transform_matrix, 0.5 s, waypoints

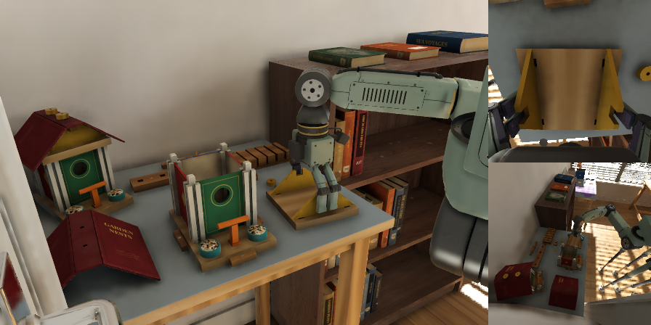R 647 -84 24, 0 -1 -100, 99 -11 0, 120. Base. Camera 77 354 432, 82 -40 -41, -45 -89 -4
matrix: 0.115 0.993 0.000 0.647 0.993 -0.115 -0.006 -0.084 -0.006 0.001 -1.000 0.024; gripper: 0.120
base: 0.000 0.000 0.000

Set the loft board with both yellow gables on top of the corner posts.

matrix: 0.115 0.993 0.000 0.647 0.993 -0.115 -0.007 -0.084 -0.006 0.001 -1.000 0.027; gripper: 0.111
